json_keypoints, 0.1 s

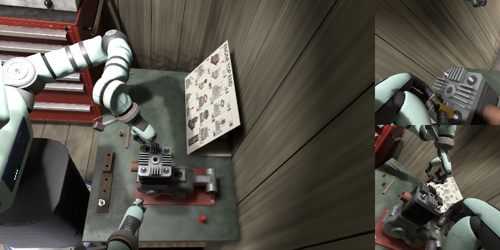R 475 -185 1082, 8 20 -98, 36 91 21, 14, tips 14 20 91, 14 58 92, 6 36 62. L 488 36 1063, 5 -2 -100, -91 42 -5, 4, tips 14 -26 90, 16 -47 92, 6 -38 53. Base. Camera 512 -331 1797, 12 51 -85, 99 -2 13
{"right": {"points": [466.0, -208.2, 1198.8, 468.8, -200.1, 1077.9, 481.2, -169.1, 1085.1], "thumb": [14.0, 20.4, 90.8], "index": [14.5, 58.2, 91.8], "middle": [5.6, 36.3, 62.0]}, "left": {"points": [482.0, 38.8, 1182.3, 476.9, 41.0, 1061.9, 498.3, 31.1, 1063.1], "thumb": [14.3, -26.4, 90.3], "index": [15.7, -47.5, 91.8], "middle": [5.7, -37.5, 52.6]}, "base": [0.0, 0.0, 0.000]}

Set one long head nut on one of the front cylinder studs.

{"right": {"points": [466.4, -208.6, 1198.5, 469.2, -200.4, 1077.6, 481.6, -169.5, 1084.8], "thumb": [14.3, 19.9, 90.7], "index": [14.5, 58.2, 91.7], "middle": [5.6, 36.2, 62.0]}, "left": {"points": [477.5, 40.4, 1181.4, 479.9, 41.0, 1061.0, 498.0, 32.6, 1063.0], "thumb": [15.7, -32.2, 87.9], "index": [16.6, -41.8, 89.1], "middle": [5.7, -37.6, 52.5]}, "base": [0.0, 0.1, 0.000]}
